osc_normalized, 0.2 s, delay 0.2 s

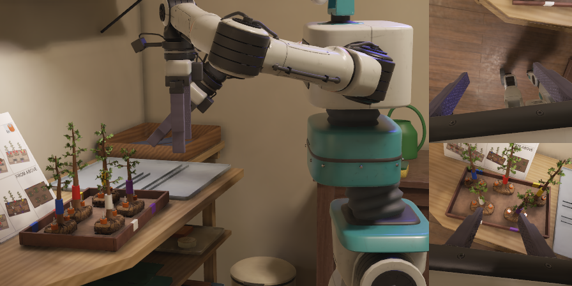R 495 -90 227, 68 -6 -74, -9 -100 0, 70. L 408 165 271, 0 0 -100, 0 -100 0, 128. Base. Camera 260 1597 559, 6 -98 -20, -100 -5 -2

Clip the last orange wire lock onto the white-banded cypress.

[-0.004, -0.002, 0.001, 0.000, 0.000, 0.000, -0.09, 0.000, 0.000, 0.000, 0.000, 0.000, 0.000, -1.00, 0.000, 0.000, 0.000]
